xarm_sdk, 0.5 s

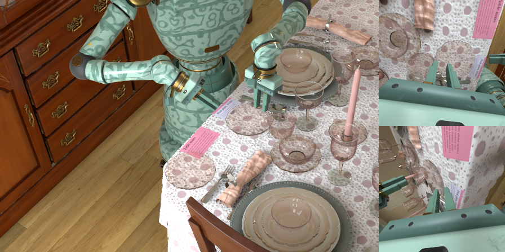R 519 -128 53, 53 64 -56, -35 -43 -83, 13. L 646 -19 115, 5 -10 -99, -89 -45 0, 22. Camera 1952 -614 1400, -70 19 -69, 34 94 -8
right.set_servo_cartesian([519.3, -127.5, 53.2, -123.9, -0.3, -39.5])
right.set_gripper_position(100)
left.set_servo_cartesian([645.8, -18.8, 114.5, 180.0, -6.7, -63.1])
left.set_gripper_position(166)

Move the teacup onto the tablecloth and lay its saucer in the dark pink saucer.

right.set_servo_cartesian([519.1, -126.9, 53.8, -123.8, -0.2, -39.5])
left.set_servo_cartesian([646.3, -19.1, 115.9, 179.9, -6.6, -63.1])
